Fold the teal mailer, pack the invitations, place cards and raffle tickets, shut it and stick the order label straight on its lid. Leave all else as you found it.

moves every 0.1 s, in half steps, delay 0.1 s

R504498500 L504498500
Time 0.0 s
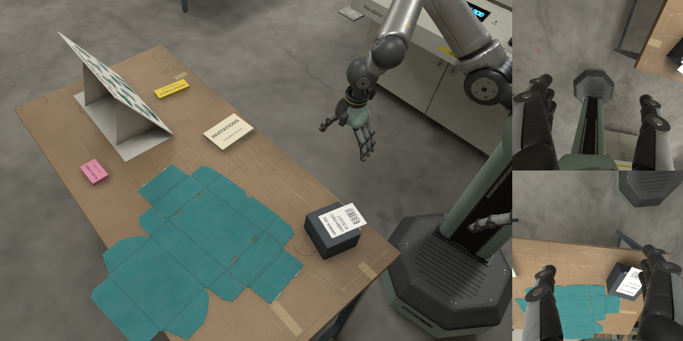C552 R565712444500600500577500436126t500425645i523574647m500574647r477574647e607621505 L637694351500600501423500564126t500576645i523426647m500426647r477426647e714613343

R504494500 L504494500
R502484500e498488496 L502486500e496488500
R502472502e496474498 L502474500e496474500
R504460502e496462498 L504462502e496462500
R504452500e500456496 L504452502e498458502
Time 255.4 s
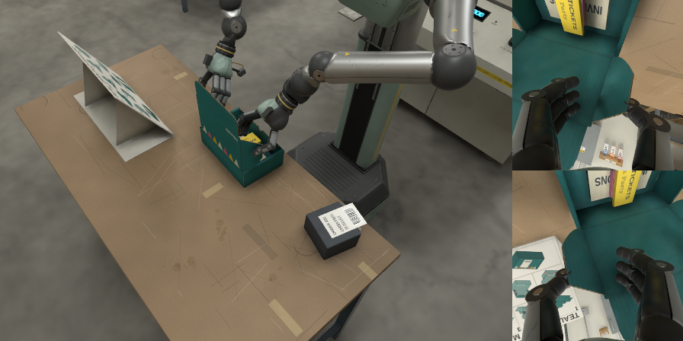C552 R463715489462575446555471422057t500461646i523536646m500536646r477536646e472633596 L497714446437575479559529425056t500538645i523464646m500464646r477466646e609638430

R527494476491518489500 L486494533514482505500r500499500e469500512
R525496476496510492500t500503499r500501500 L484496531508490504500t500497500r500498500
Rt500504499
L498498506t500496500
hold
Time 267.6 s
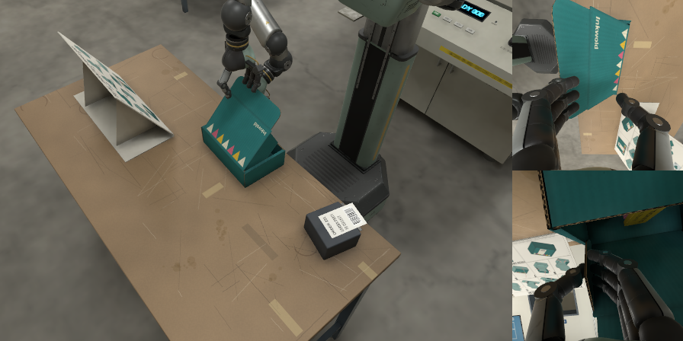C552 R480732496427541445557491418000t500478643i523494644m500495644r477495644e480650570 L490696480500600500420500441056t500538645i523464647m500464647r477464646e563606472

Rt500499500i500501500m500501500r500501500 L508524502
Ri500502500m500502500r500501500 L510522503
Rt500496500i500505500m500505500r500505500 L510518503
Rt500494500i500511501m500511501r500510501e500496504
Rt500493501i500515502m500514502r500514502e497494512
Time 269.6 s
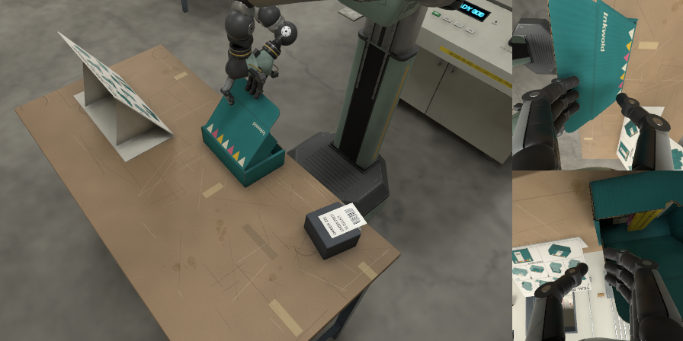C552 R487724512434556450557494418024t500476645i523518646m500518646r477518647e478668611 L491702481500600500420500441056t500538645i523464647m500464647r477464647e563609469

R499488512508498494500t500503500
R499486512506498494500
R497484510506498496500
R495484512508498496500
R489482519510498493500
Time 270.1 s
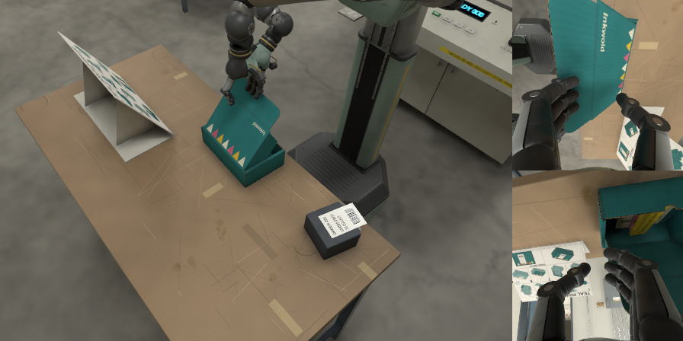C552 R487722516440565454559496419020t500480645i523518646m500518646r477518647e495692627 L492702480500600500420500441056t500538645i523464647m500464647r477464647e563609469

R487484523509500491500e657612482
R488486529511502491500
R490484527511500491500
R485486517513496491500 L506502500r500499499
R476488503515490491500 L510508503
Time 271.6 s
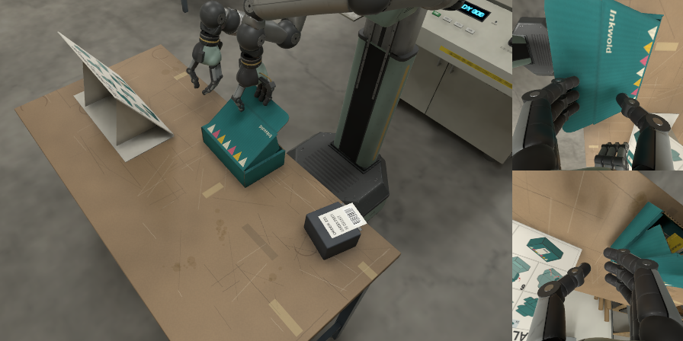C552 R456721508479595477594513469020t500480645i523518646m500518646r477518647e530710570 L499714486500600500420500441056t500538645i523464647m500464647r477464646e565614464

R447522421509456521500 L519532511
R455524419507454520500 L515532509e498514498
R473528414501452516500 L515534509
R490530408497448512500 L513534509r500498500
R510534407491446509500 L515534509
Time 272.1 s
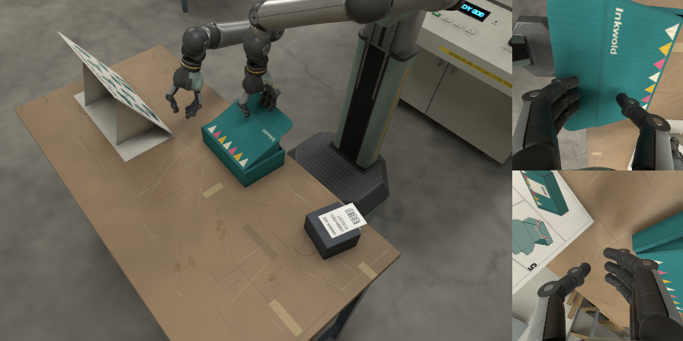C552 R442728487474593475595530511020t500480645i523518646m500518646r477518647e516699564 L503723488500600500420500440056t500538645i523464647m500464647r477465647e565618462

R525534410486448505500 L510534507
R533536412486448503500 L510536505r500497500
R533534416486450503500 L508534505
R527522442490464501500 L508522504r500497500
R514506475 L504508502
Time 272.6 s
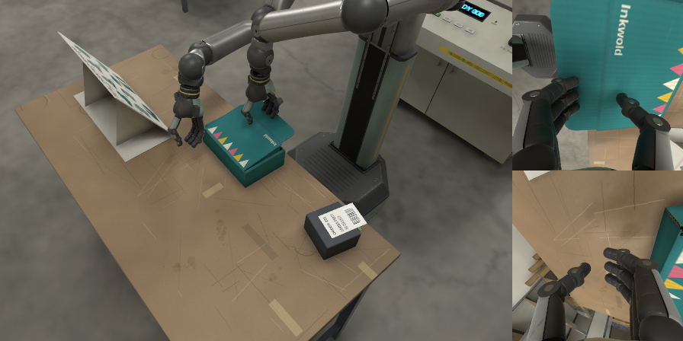C552 R446737465485590459580535548020t500480645i523518646m500518646r477518647e511689556 L505732490500600500420500441056t500538645i523464647m500464647r477465647e564625462

hold
hold
hold
hold
R504498502
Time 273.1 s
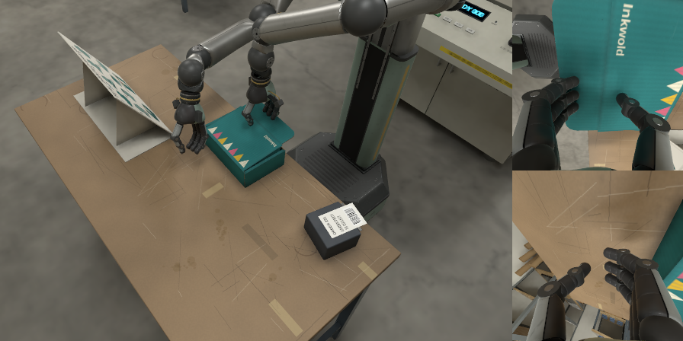C552 R449739459489589455575537555020t500480645i523518646m500518646r477518647e510687555 L505734490500600500420500441056t500538645i523464647m500464647r477463647e564625462

R506496502 L504498500
R508496502
Lr500500501
Lr500501500
Lr500501500
hold
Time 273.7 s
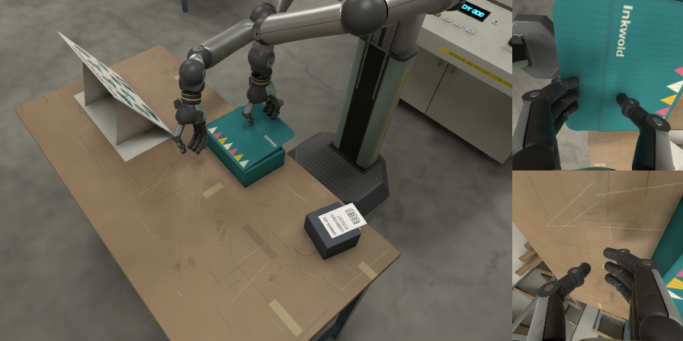C552 R450739459490589455575537555020t500480645i523518646m500518646r477518647e510687555 L506734490500600500420500441056t500538645i523464647m500464647r477463647e564625462

Re482486501 Lr500501500
Re468474506 L502498502
Re462468506
R502498502e464464506 Lr500501500
Re466462502
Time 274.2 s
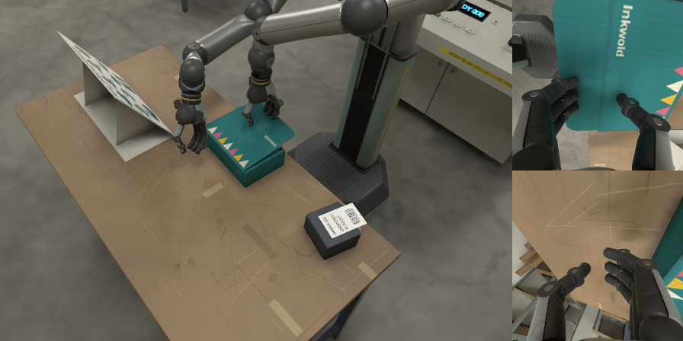C552 R449739459489588455575537555020t500480645i523518646m500518646r477518647e506684556 L506734490500600500420500441056t500538645i523464647m500464647r477464647e564625462

Re468458500
Re472458498
R504498502e476458495
R504498502500498500500e478456493
Re482458493
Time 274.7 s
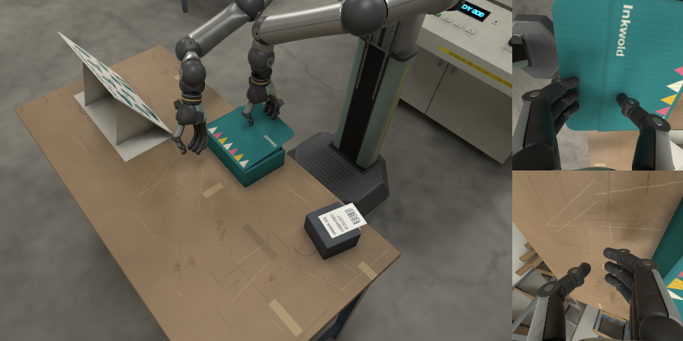C552 R450739459489588455575537555020t500480645i523518646m500518646r477518647e498676558 L506734490500600500420500441056t500538645i523464647m500464647r477464647e564625462

Re485460491
R504498504e487462491
Re491466489
Re493466488
Re495468486
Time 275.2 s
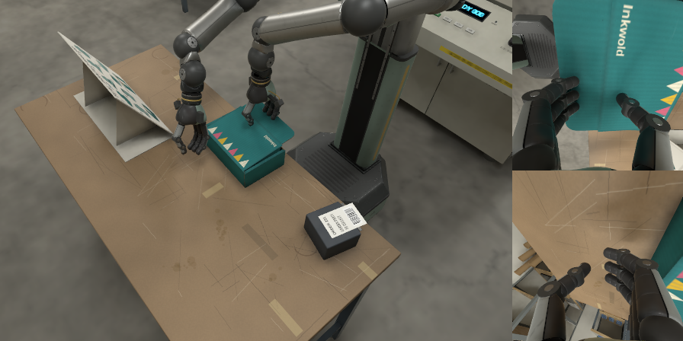C552 R449739459489588454575537555020t500480645i523518646m500518646r477518647e493667558 L506734490500600500420500441056t500538645i523464647m500464647r477464647e564625462

R504498502e497470486
Re499470486
R504498504e497472488
Re499480490
hold
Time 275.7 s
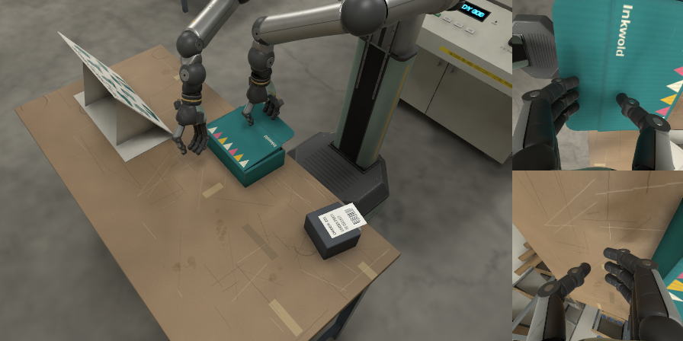C552 R449739459489588454574538555020t500480645i523518646m500518646r477518647e491660557 L506734490500600500420500441056t500538645i523464647m500464647r477464647e564625462

hold
hold
R506506504 L500498500500500502500t500503500i500496500m500497500r500496500
R506512504 L498498498498500502500t500507500i500493500m500493500r500491500
R504516504 L498498498498500502500t500510500i500490500m500490500r500488500
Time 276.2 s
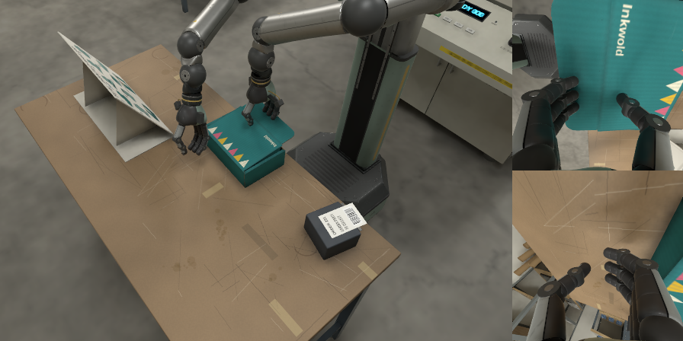C552 R449739459489588454575538555020t500480645i523518646m500518646r477518647e490659557 L505734490500600500420500441057t500538645i523464647m500463647r477464647e564625461

R502514502 L500498498498500502500t500512500i500489500m500489500r500486500
R504514504 L500500498498500502500t500512500i500488500m500489500r500483499
R506514504 L500500498498500502500t500512500i500488500m500488500r500481499
R504516504 L498498500498500502500t500513500i500488500m500488500r500480498
R504514504 L498498498498500502500t500512499i500489499m500486499r500485498
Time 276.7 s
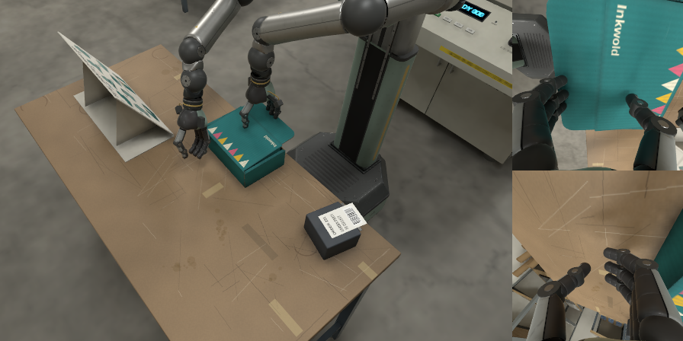C552 R449745459489588454575538555020t500480645i523518646m500518646r477518647e492661556 L504734489498600498420497441091t500555645i523446647m500446647r477440646e564625462

R504514504 L498498498498500504500t500509500i500492499m500488499r500497500
R504514504 L500498498m500491499r500504501
R506514504 L500498498498500502500t500503500i500498500
R504512504 L498498498498500502500m500501500
R506510506 L498498498498500502500m500504501
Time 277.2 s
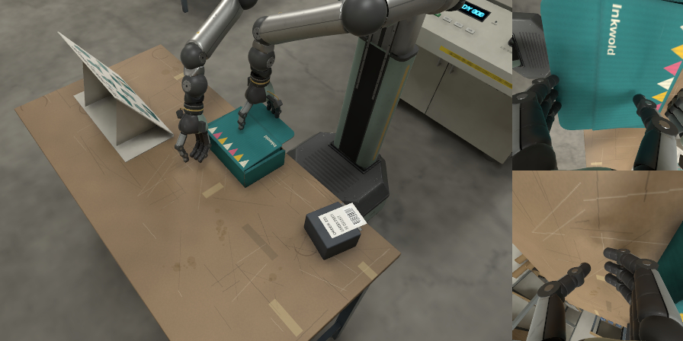C552 R449750459489588454575538555020t500480645i523518646m500518646r477518647e494663554 L503734489496600497420495441115t500565645i523436646m500432646r477435646e564625461

R508508507 L498498498498500502500r500502501
R509506509 L498498498498500502500
R510502507 L498498498498500504500m500503500
R510500507 L498498498
R510498507 L498498498498500502500m500502500
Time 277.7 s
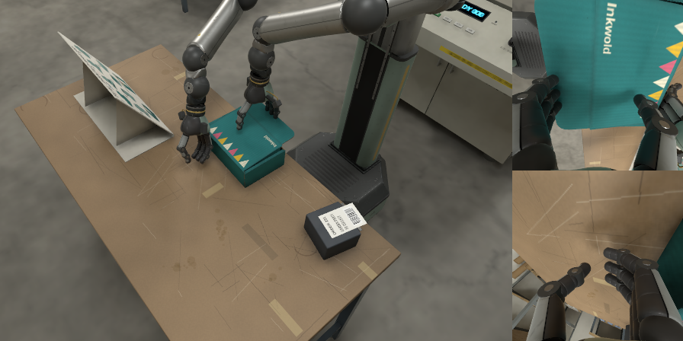C552 R451752460489588454574538555020t500480645i523518646m500518646r477518647e493665556 L502734488494600496420493441112t500566645i523436646m500436647r477435647e564624461

R508498507 L500498498496500502500
R508498505 L500498498m500499500
R508498505 L498498498498500502500r500502500
R506498506 L498500498498502504500
L502510502495500508500
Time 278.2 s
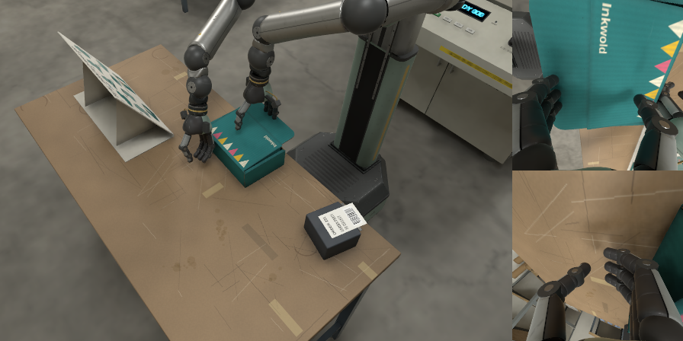C552 R452752461489588454574538555020t500480645i523518646m500518646r477518647e492666559 L501733487492600494420490441112t500566645i523436646m500436647r477436646e564624462

L508524504491500513500
L508530505489500517500
L506526504487500519500
L504524504483500521500
L502524502482500525500e491510511
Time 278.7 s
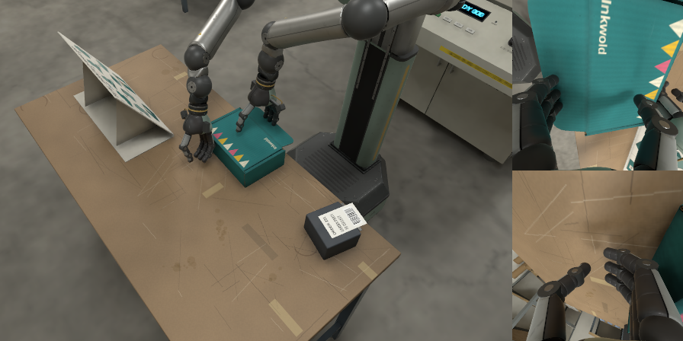C552 R452752462489588454574538555020t500480645i523518646m500518646r477518647e491666559 L502739487481597486422477442112t500566645i523436646m500436646r477437646e564627460

L504520502483500523500e491510511
L506514506485500519500i500501500r500500501
R504498502 L513508509489500515500m500501500
L521504513493500510500
L525500516493500508500
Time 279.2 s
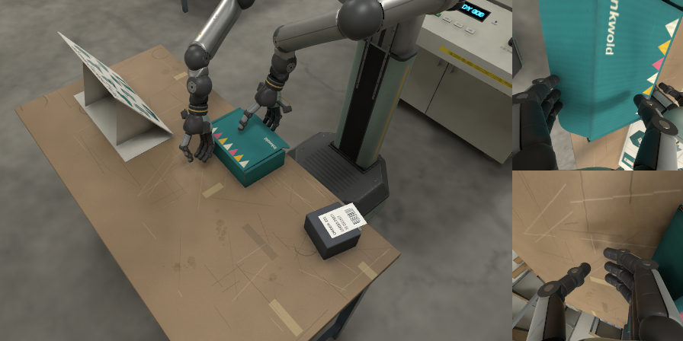C552 R452752462489588454574538555020t500480645i523518646m500518646r477518647e492666559 L503742489464590474428456447112t500566645i523437646m500436646r477436647e563629462

L523498517493500508500
L515498511
hold
Li500500501m500500501
hold
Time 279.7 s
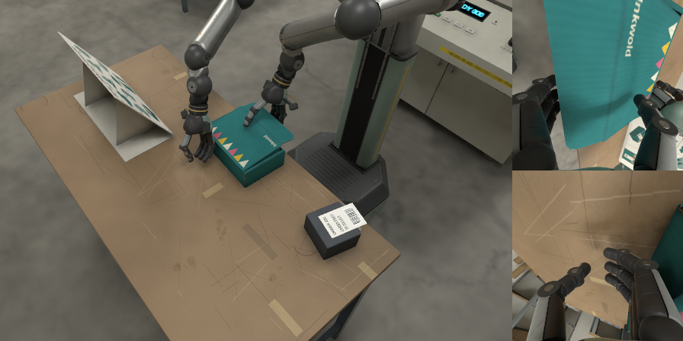C552 R452752462489588454574538555020t500480645i523518646m500518646r477518647e491666559 L507742491461587471430451448112t500566645i523436646m500436646r477436647e562629464

L502500500
L490498493502500498500
L477498485504500496500m500500499
L471494480502498498500t500499500i500500499
L475490482498498502500
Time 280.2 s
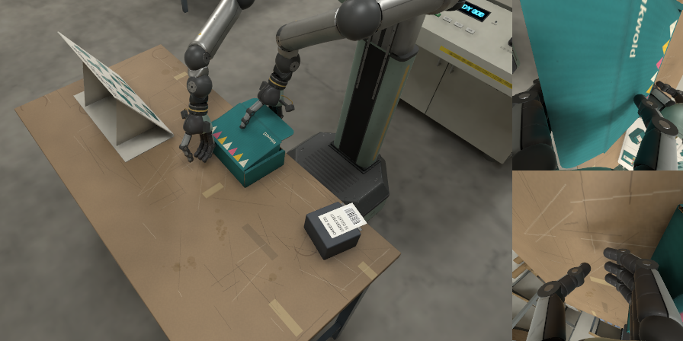C552 R452752462489588454574538555020t500480645i523518646m500518646r477518647e491666559 L503742489462588472429453448112t500566645i523436647m500436647r477436647e562629463

L481478485500500500500
Rr500502500 L483468485504500496500
L483464485m500501501r500501500
Rr500505500 L481464485i500502501
L481466483r500502500
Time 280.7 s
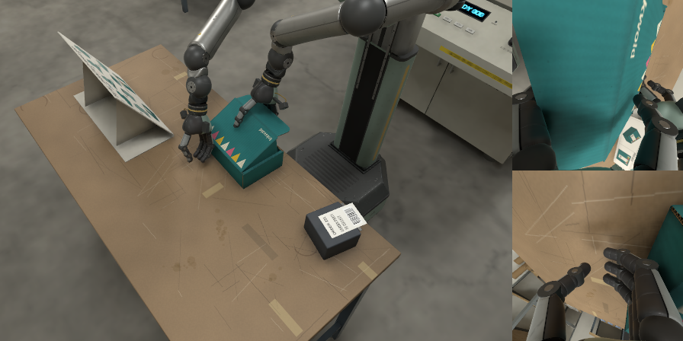C552 R452752462489588454575538555020t500480645i523518646m500518646r477515646e492666559 L499737486464589473428455447112t500565645i523435646m500435646r477435646e563626462

Rr500506501 L479470481
Rr500507501 L475478478e498490504
Rr500508501 L470488476m500503501e496494506
Rr500508501 L470500476i500502501
Rr500508501 L473512478i500502501r500501501
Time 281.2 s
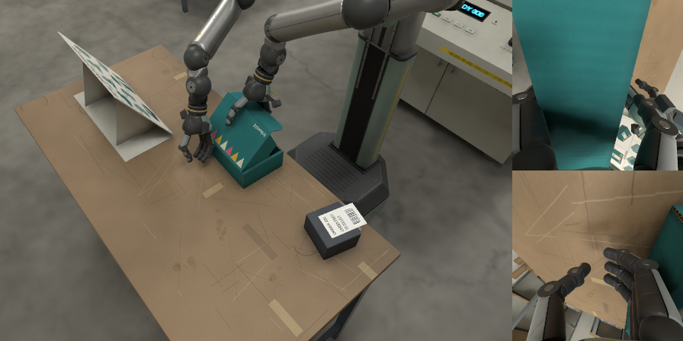C552 R452752461489588454575538555020t500480645i523518646m500518646r477516646e492666559 L493730482464589473428455447112t500565645i523435646m500435646r477436646e564621462

Rr500507501 L473516478i500502501
Rr500506501 L471512478
R506496504500500500500 L471508478
Rr500504501 L475504482
Rr500503501 L500500498r500501500
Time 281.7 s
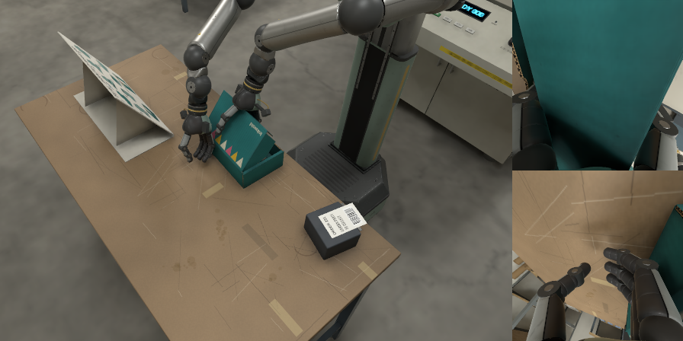C552 R452752462489588455575537555020t500480645i523518646m500518646r477520647e492666559 L484734475464589473428455447111t500565645i523437647m500437647r477436647e563625463

L527496518
Rr500501500 L538490528
Rr500500499 L540486530
Rr500499499 L540486528t500501500
L540488528i500499500m500499500r500499500
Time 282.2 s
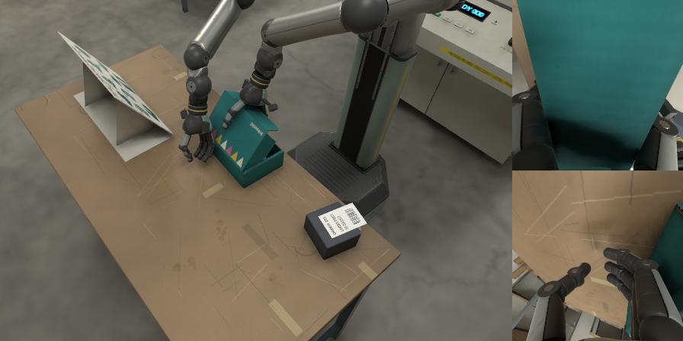C552 R452752462489588455575537555020t500480645i523518646m500518646r477521647e491666559 L491732481463589473429454447110t500565645i523437647m500437647r477437647e564624462

Rr500499500 L538484528i500499499e502484502
L538480528e502478504
Rr500499500 L536476528
Rr500499500 L532476524t500499500i500499500
Rr500499500 L521482515
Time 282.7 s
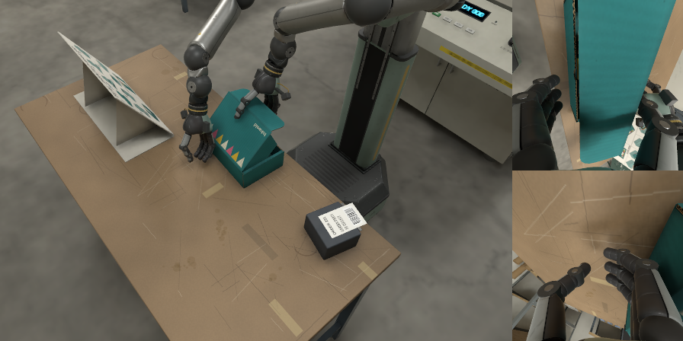C552 R452752462489588455575537555020t500480645i523518646m500518646r477519647e491666559 L501727488463589473429454447113t500567645i523437646m500436647r477436647e565619462

hold
hold
R504498502 Lt500498501
L502496502i500502500r500501500
L504480504t500499501i500505500m500504500r500504500
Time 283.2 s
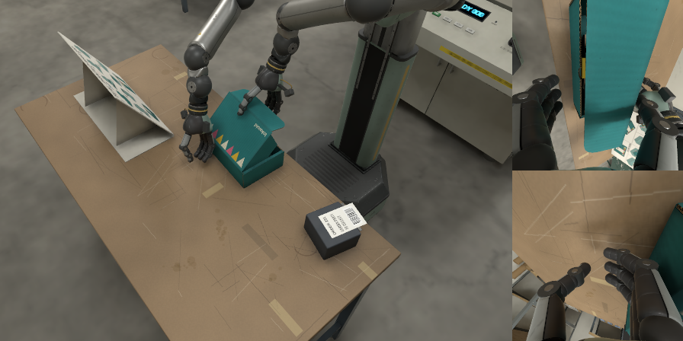C552 R452752462489588455575537555020t500480645i523518646m500518646r477518647e491666559 L503726489464589473429454447112t500566645i523436647m500436647r477436647e565617462

L508464505t500499500i500508500m500507500r500508500
L510456505i500510500m500510500r500510500
L508454504i500511500m500510500r500511500
L504454504504500496500t500501500i500511500m500511500r500511500
L504460500507500490500i500511500m500511500r500511500
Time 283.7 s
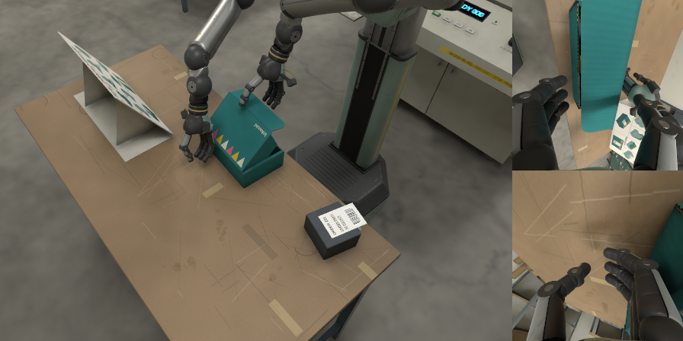C552 R452752462489588454575537555020t500480645i523518646m500518646r477518647e491666559 L504716490464589473428455447100t500565645i523449647m500448647r477448647e568611461

L500470498511500485500i500511500m500511500r500511500
L498480494515500481500i500510500m500511500r500511500
L496488492515500479500i500505500m500504500r500505500
L494492492515500479500i500504500m500505500r500504500
L494496494515502479500t500486501i500503500
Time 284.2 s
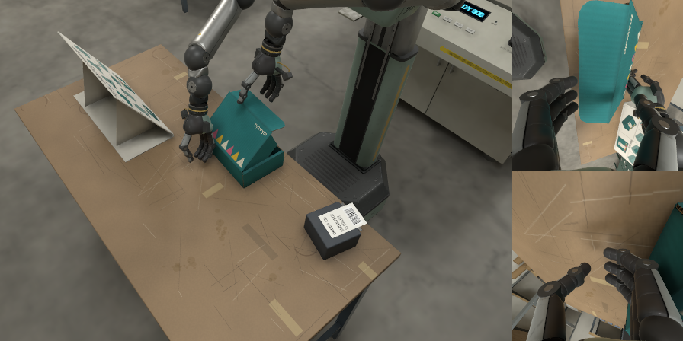C552 R452752462489588455575537555020t500480645i523518646m500518646r477518647e491666559 L504710489477596483423471443088t500567645i523462647m500461647r477462647e571608459

L494498492515502481500t500490500i500501500m500501500
L491500491513500481500t500489500i500501500m500501500
L489502489513500481500t500491499
L489504489511500485500t500489500
L489508491507500492500t500488500
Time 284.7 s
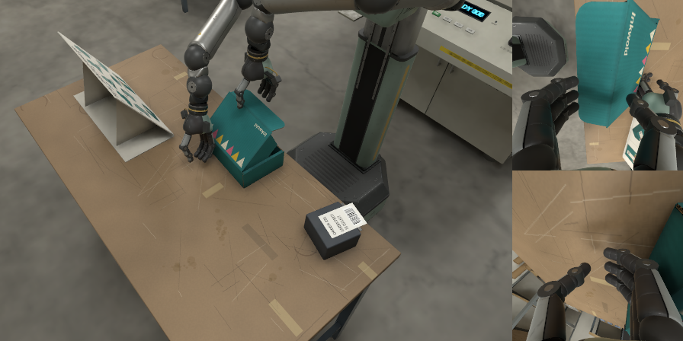C552 R452752462489588455575537555020t500480645i523518646m500518646r477518647e491666559 L501710486497600498419496441072t500553645i523464647m500463647r477464647e568611461

L489512491502500496500t500488500
L491514491498500500500t500496500i500502500m500503500r500503500
L498516496491500513500t500489499i500507499m500507499r500507499e500502498
L502520500484500525500t500499500i500499500m500500499r500500499
L504522502480500529500t500496500i500498500r500498500
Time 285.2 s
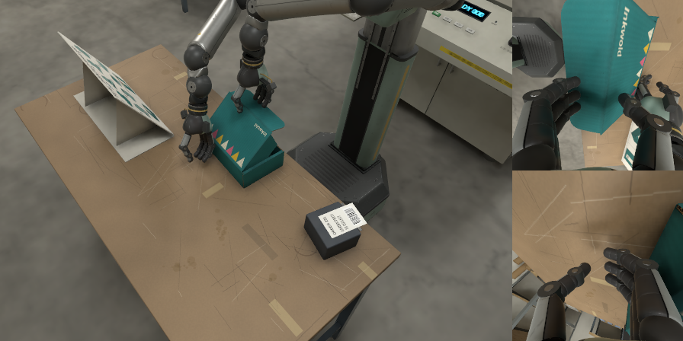C552 R452752462489588454575537555020t500480645i523518646m500518646r477518647e491666559 L498715484494600495419492442054t500539645i523467646m500467647r477468646e566613463

L504524502478500529500t500499500r500496500
L498528500483500523500m500498500
L494532496491500515500m500499500
L492534493
L489534491500500500500
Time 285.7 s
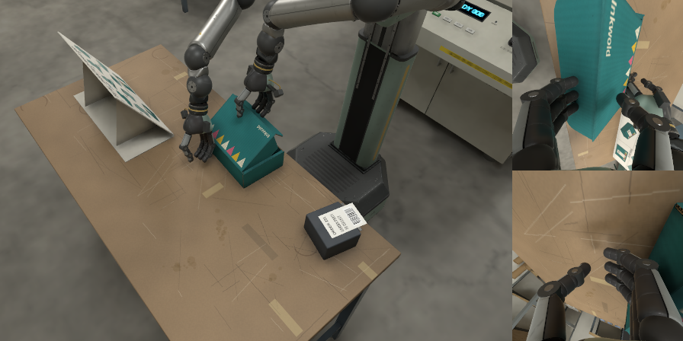C552 R452752462489588454575537555020t500480645i523518646m500518646r477518647e491666559 L497722483475595481423468444057t500538645i523463646m500463646r477463646e568616460

L483530487509500487500m500501501r500501501
L479526483515500479500i500502500m500502501
L483514487511500485500r500503501
Li500504500m500504500r500504500
Li500505500m500505500r500505500
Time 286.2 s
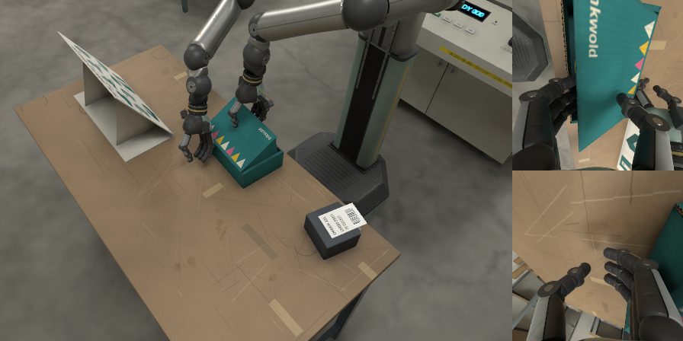C552 R452752462489588455575537555020t500480645i523518646m500518646r477516646e492666559 L493729481486598489420482442060t500538645i523461647m500461647r477461647e564622462

Rr500503500 Lm500506499r500505499
L500500498i500506500r500506499
Rr500504501 L500512504493502510500m500506499
Rr500505501 L501524510487502517500
Rr500505501 L509526513491502515500i500505500r500504500
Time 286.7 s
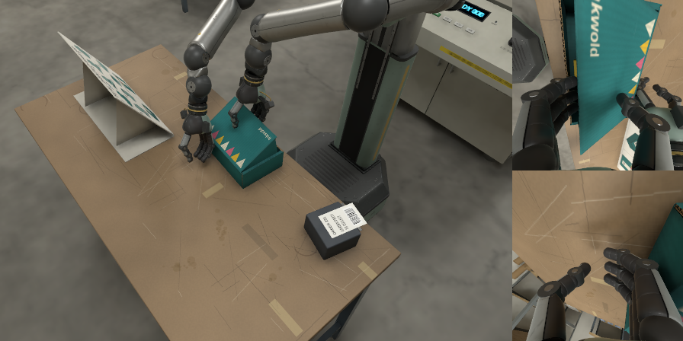C552 R452752462489588455575537555020t500480645i523518646m500518646r477516646e492666559 L494731482481597486421477444056t500538645i523464647m500464646r477464646e564623462

L517518515
Rr500505500 L519510515506500494500m500503500
Rr500504500 L517506513511500485500t500497500
L510502507509500487500t500498499m500502500
Rr500501500 Lt500494500
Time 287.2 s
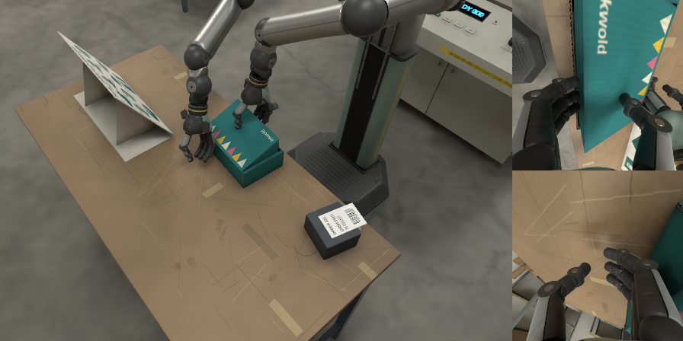C552 R452752462489588455575537555020t500480645i523518646m500518646r477520647e491666559 L497735485483598488420479444060t500543645i523465647m500465646r477466647e564625461

L504500502t500492499
Rr500500501
Rr500499500 L506500504
L517502509504500494500e496502504
Rr500498500 L527506514509500487500m500502500r500502500e496502504
Rr500498500 L531506514511500485500t500497500i500497500m500497500r500497500
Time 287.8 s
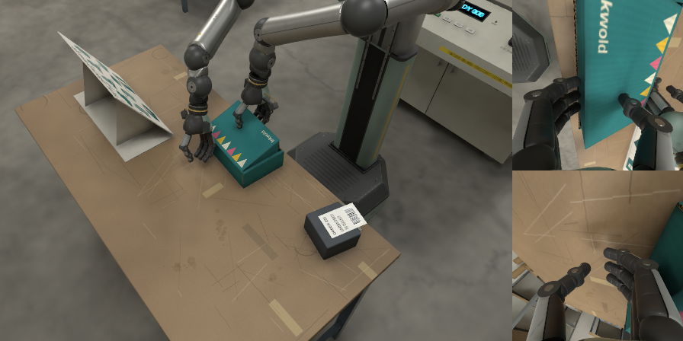C552 R452752462489588455575537555020t500480645i523518646m500518646r477520647e491666559 L498735486486598490420482443056t500540644i523467647m500467646r477467647e564625462

L527508510509500485500t500498501m500497500
L520512505509500485500
L512518499509500487500
L506518498505498492500
L504516498t500498500
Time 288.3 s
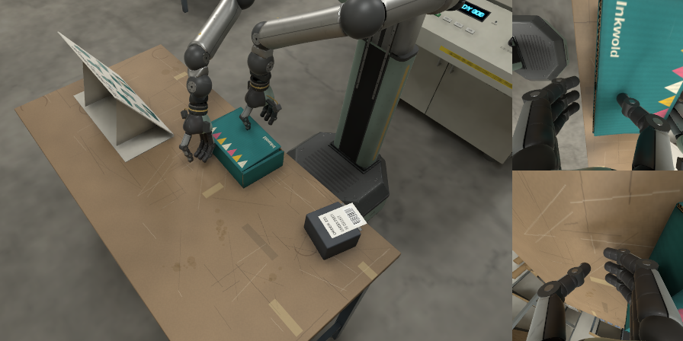C552 R452752462489588455575537555020t500480645i523518646m500518646r477518647e491666559 L504738488498600499418498442057t500539645i523465647m500464646r477464647e563627462

L504510500t500498500
hold
hold
R496494498 L504484498t500497500i500502500m500501500r500502500
R488492497 L506466496t500494500i500505500m500505500r500505500
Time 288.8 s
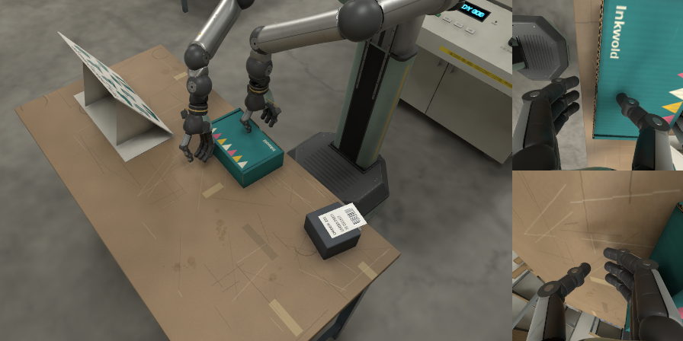C552 R452752462489588454575537555020t500480645i523518646m500518646r477518647e491666559 L504740488500600499419499442056t500538645i523464647m500464646r477464647e563629462

R486488495500502500500 L505442492502498500500i500505500m500508500r500509500
R486486495 L511428489502492500500t500494500i500505500m500505500r500505500
R488480495 L526440474504474500500t500494500i500505500m500505500r500505500
R490472497 L541464455508454498500t500494500i500505500m500505500r500504500
R496456500 L551484445510444497500t500494498i500503499m500503499
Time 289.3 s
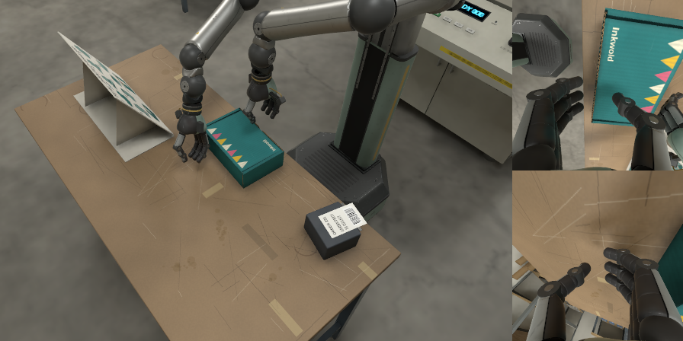C552 R448749460489588455575537554020t500480645i523518646m500518646r477518647e495662552 L507727484500600501424501435042t500531645i523470647m500471646r477471647e569621457

R504444504 L551494445512444499500t500498500i500502500m500501500r500501500
R505436510 L551498447510444497500t500499500i500502500m500501500r500501500e565514446
R507438512 L551498449510444497500i500501500e563512454
R509444523 L551498447510444497500e567512456
R512452535 L551498445510444497500
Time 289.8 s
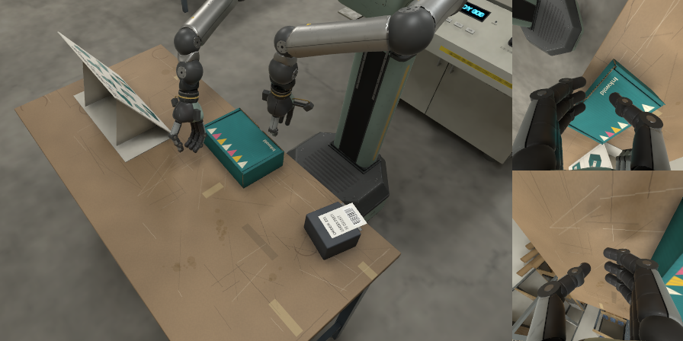C552 R447735460489588455575537554020t500480645i523518646m500518646r477518647e489657558 L520724469498599511468510406035t500527645i523474647m500474646r477474647e587624441

R515466549 L551498447510444497500
R516478557 L551498447510444497500
R516484561 L553498447510444497500
R516486559500502498500 L551498449510444499500
R516488561502504498500 L551498445510442499500
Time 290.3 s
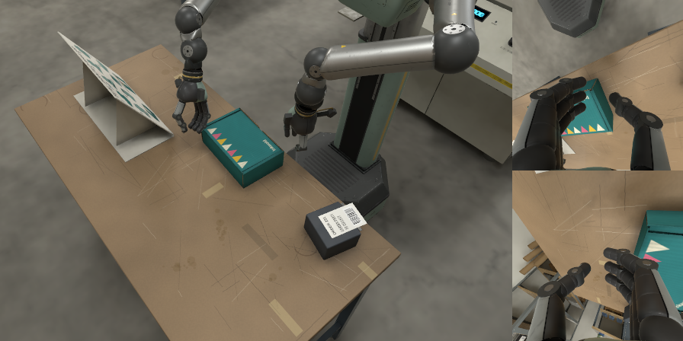C552 R450727472488588454575538554020t500480645i523518646m500518646r477518647e480657576 L533724454493598518521519404034t500527645i523475646m500475646r477475647e608628431

R514486559504506498500 L551498445508444502500
R514490559506508498500 L551498447506444506500e586512491
R512492559506510498500 L553498449504444508500e592508494
R510492562508512498500 L553496449503444510500
R508492562510516497500 L551496451503444510500
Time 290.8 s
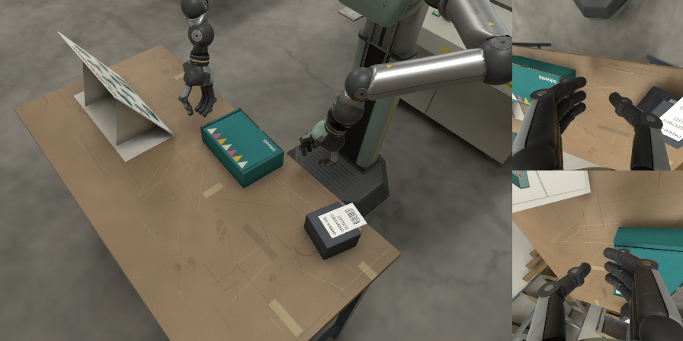C552 R454724488487590459579535550020t500480645i523518646m500518646r477518647e476658591 L547724438479596518566528430034t500527645i523475646m500475646r477475647e633632427

R506496562512518497500e493486518 L551498449503444510500
R506500560514520497500e491470513 L549498449503444510500
R504500560516524497500e490458507 L549498449503444510500
R504500562516526497500e490452505 L551498449503444510500
R504498560516524495500e492454504 L549496451503446510500
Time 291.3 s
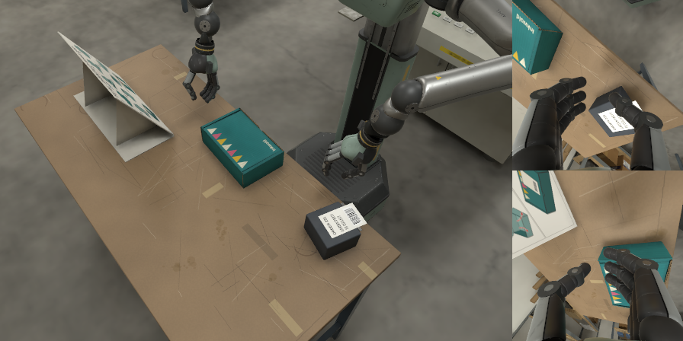C552 R455723505483594472588528538020t500480645i523518646m500518646r477518647e473652597 L560724423464593505590536475034t500527645i523475646m500475646r477475647e658635431

R504500562516524495500e494456502 L549496451503444512500
R504500560516526497500e496456500 L549498451501444510500
R504500560516526497500e498460496 L545504453500446508500
R504500562516524495500e498458498 L525526456502456508500
R503502556514522495500e500458498 L506548464500468506500
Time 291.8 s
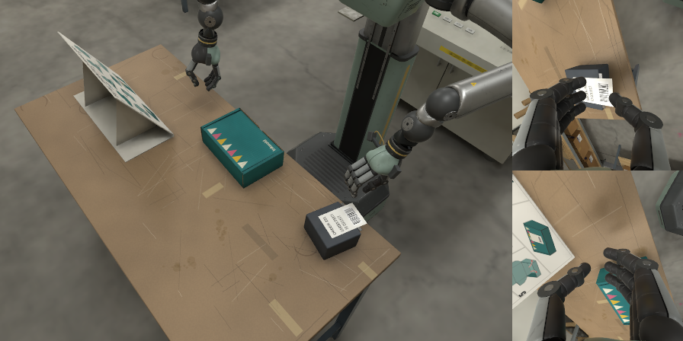C552 R456724519481597488595521521020t500480645i523518646m500518646r477518647e472640599 L573723410457590488588544519034t500527645i523475646m500475646r477475647e674637437

R500500536510516497500 L499538478500482504500
hold
hold
R502498504
hold
